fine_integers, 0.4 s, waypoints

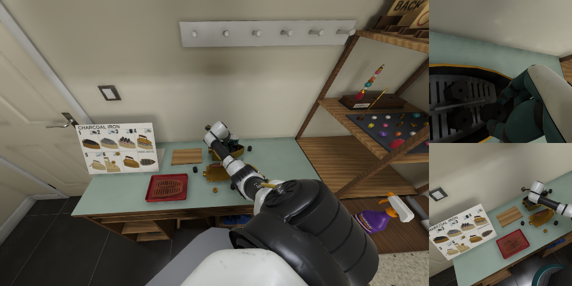R 452 -535 82, -19 4 -98, 18 -98 -8, 12, tips 15 28 124, 15 64 125, 6 45 62, -11 43 56, -22 42 51. Base. Camera 53 -58 761, 53 -46 -72, -66 -75 0
45203,-53522,8171,-30521,-2840,2924,1184,1513,2764,12400,1547,6401,12509,643,4495,6238,-1054,4302,5556,-2222,4218,5103,0,0,0

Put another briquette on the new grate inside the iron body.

45130,-53522,5377,-30551,-2829,2845,0,1611,4058,12086,1721,5151,12154,641,4447,6266,-1029,4251,5571,-2163,4137,5126,1,4,-2
